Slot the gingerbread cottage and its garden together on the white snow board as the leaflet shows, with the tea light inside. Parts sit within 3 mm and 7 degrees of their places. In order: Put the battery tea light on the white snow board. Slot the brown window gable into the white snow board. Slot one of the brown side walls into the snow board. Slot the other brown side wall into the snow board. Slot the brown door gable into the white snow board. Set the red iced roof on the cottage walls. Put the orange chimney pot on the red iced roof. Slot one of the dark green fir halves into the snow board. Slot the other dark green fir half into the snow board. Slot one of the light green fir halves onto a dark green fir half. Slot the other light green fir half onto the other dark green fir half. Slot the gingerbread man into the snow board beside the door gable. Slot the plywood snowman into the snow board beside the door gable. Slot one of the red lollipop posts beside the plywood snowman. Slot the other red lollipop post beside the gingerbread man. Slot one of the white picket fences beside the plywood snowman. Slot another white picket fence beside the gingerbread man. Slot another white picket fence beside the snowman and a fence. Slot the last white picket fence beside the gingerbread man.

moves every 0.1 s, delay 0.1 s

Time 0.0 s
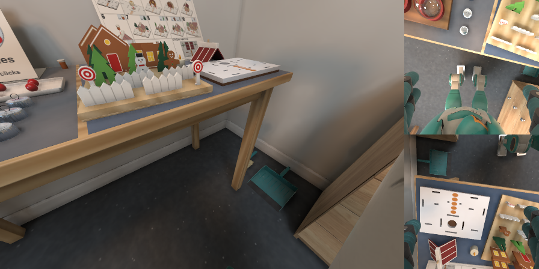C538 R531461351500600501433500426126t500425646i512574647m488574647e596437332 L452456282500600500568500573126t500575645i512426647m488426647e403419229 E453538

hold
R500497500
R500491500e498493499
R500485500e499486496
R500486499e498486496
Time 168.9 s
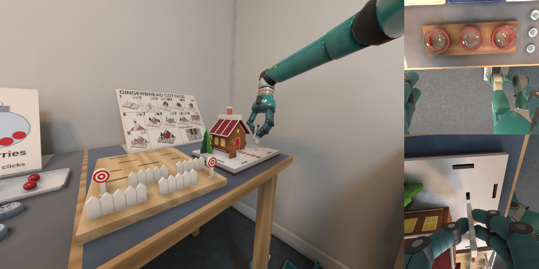C510 R554524374475591468562491422000t500490644i512507646m488507646e592456323 L397470233500600500583500556126t500575645i512426647m488426647e378445167 E466510

R500509500
hold
hold
hold
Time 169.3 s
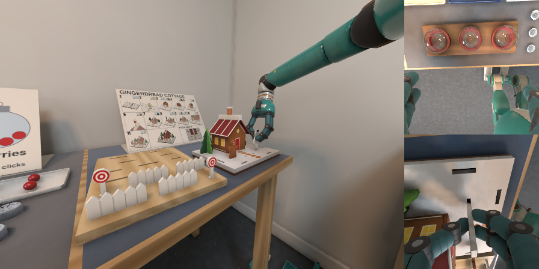C510 R554527374475592469562491422000t500490644i512507646m488507646e592457324 L397470233500600500583500556126t500575645i512426647m488426647e378445168 E466510

R501500500
R501500500501499500500t500525485i500478488
R501501499
R501502499502499500500
R500504499
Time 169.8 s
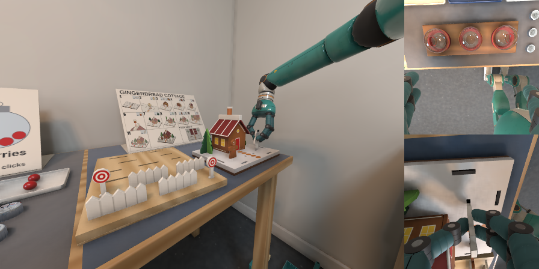C510 R554528374475592470563492423000t500490644i512507646m488507646e592457323 L397470233500600500583500556126t500575645i512426647m488426647e378445168 E466510

R500506500
R500507500
R500506500
hold
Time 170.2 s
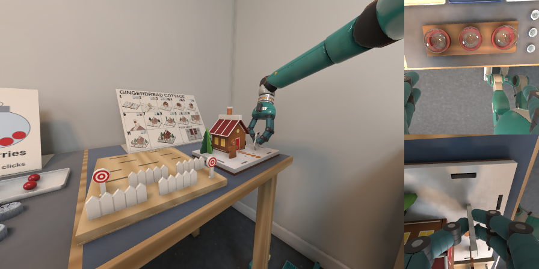C510 R555530374475592470563493423000t500490644i512507646m488507646e593457323 L397470233500600500583500556126t500575645i512426647m488426647e378445168 E466510

R500501500
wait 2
R500503500
R500505500
R500505500
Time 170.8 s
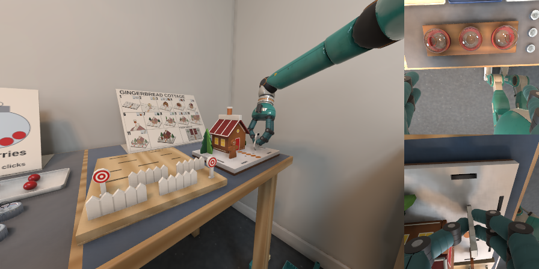C510 R554531374475592471563493423000t500490644i512507646m488507646e593458323 L397470233500600500583500556126t500575645i512426647m488426647e378445168 E466510

R500504500
R500503500
hold
hold
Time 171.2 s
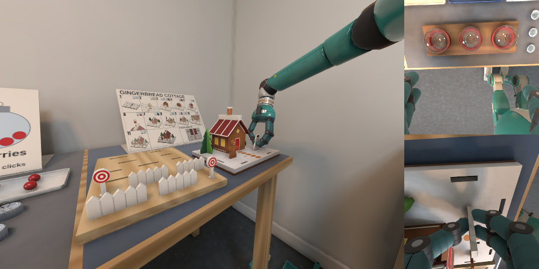C510 R554532374475592471563493423000t500491644i512507646m488507646e593458323 L397470233500600500583500556126t500575645i512426647m488426647e378445168 E466510

Rt500513494i500488494m500489495
Rt500499500i500499500m500499500
Rt500498500i500501500m500501500
Rt500498500i500503500m500503500
Rt500497500i500504500m500504500
Rt500495500i500507500m500507500
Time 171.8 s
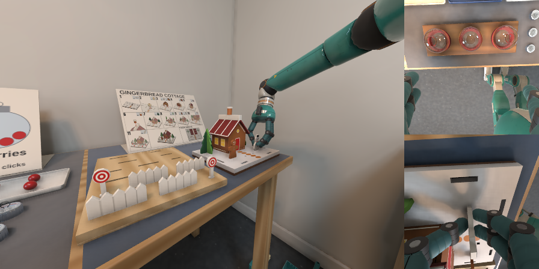C510 R554533374475592471563493423004t500488644i512509647m488509647e592458323 L397470233500600500583500556126t500575645i512426647m488426647e378445168 E466510

Rt500495501
Rt500498501
Rt500499501i500502500m500502500
hold
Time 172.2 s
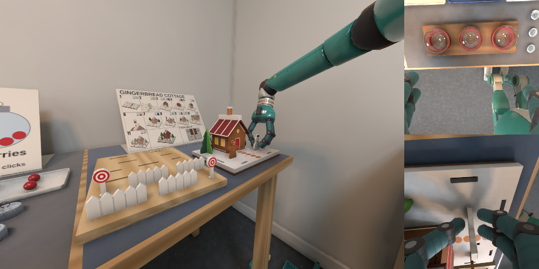C510 R554533374475592470563492423016t500483645i512516647m488516647e592458323 L397470233500600500583500556126t500575645i512426647m488426647e378445168 E466510

R500496500
R500490500
R500482500
R499473500500499500500
R498464498500498500500
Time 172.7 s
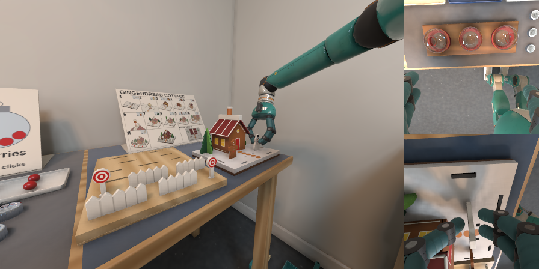C510 R554529374475592471563493423016t500483646i512516647m488516647e593457323 L397470233500600500583500556126t500575645i512426647m488426647e378445168 E466510

R496456497500497500500
R492453495499495499500
R488454492499492498500
R483461488500488498500
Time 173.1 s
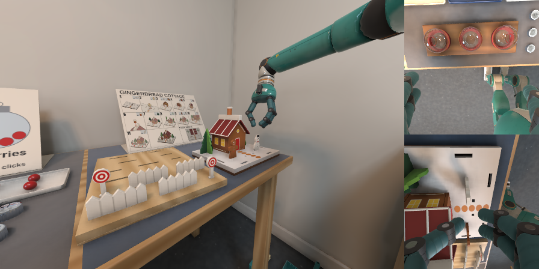C510 R553511372477592470567492426016t500483646i512516647m488516647e594453321 L397470233500600500583500556126t500575645i512426647m488426647e378445168 E466510

R479472485500485498500e490491504
R476483483500484497500
R473493481500482497500
R472501481500481497500
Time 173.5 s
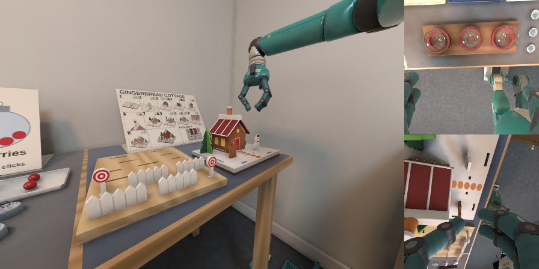C510 R544498366487593466580490441016t500483646i512516647m488516647e590450323 L397470233500600500583500556126t500575645i512426647m488426647e378445168 E466510

R472504481501481497500
R471505480501481497500
R471506479501481497500
R472505480501481497500
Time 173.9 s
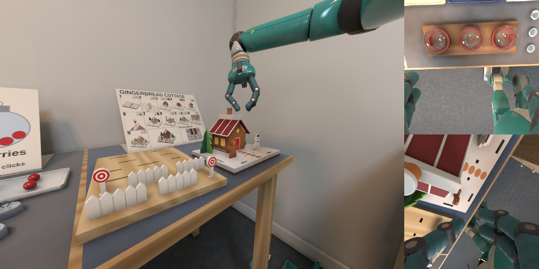C510 R532499358501594466593486466016t500483646i512516647m488516647e584449326 L397470233500600500583500556126t500575645i512426647m488426647e378445168 E466510

R472505480502481498500
R472505480502481498500e480495507
R472505480502481498500
R472505480502482498500
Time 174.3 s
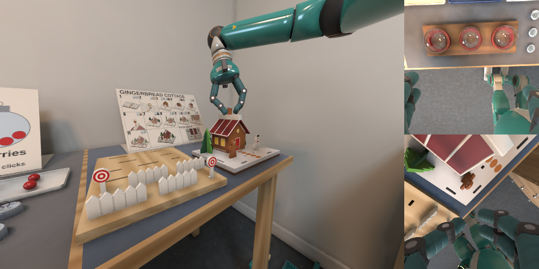C510 R520501349515594471598483493016t500483646i512516647m488516647e576449330 L397470233500600500583500556126t500575645i512426647m488426647e378444168 E466510

R472506479502482498500
R472505479502481498500
R473505479503481499500
R473505480503481499500
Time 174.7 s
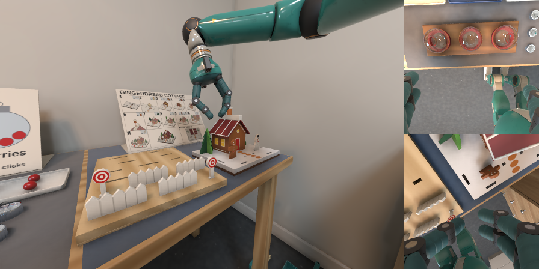C510 R508503340525595480596479521016t500483646i512516647m488516647e565449333 L397470233500600500583500556126t500575645i512426647m488426647e378445167 E466510

R473505480503481499500
R472506479503481499500
R472506479503481499500e468498501
R473505479503482499500e468496499
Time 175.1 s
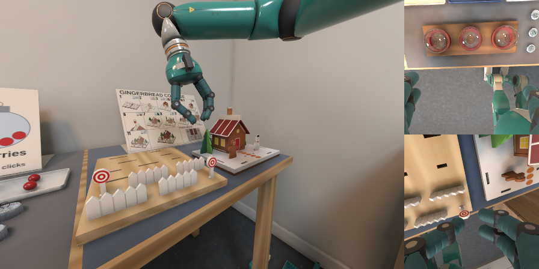C510 R496506332531595493585476546016t500483646i512516647m488516647e552449335 L397470233500600500583500556126t500575645i512426647m488426647e378445168 E466510

R473505479503482500500e469497498
R473505479503481500500e468499497
R473505479503481500500e469493494
R473505479503481501500e469489491
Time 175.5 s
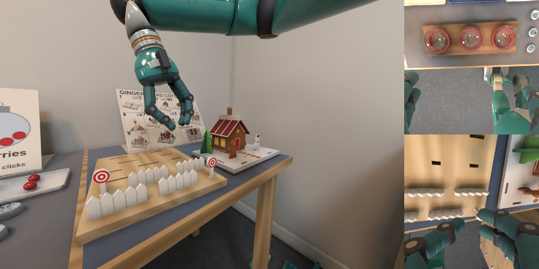C510 R484508323532594506569472567016t500483646i512516647m488516647e538448334 L397470233500600500583500556126t500575645i512426647m488426647e378445168 E466510

R474505479503481501500e471492491
R474506479503481501500e471497491
R474506480503481501500
R474508480503481501500
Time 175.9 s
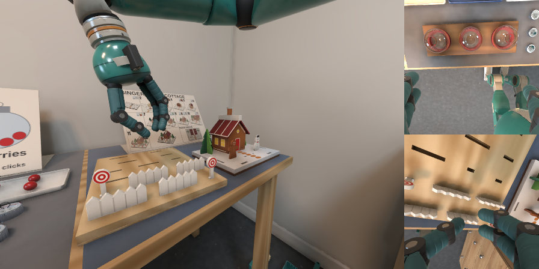C510 R473510314528594520548469582016t500483646i512516647m488516647e524445330 L397470233500600500583500556126t500575645i512426647m488426647e378445168 E466510

R474511480503482502500
R476517482502483502500
R480522484502485502500
R485525489502489501500
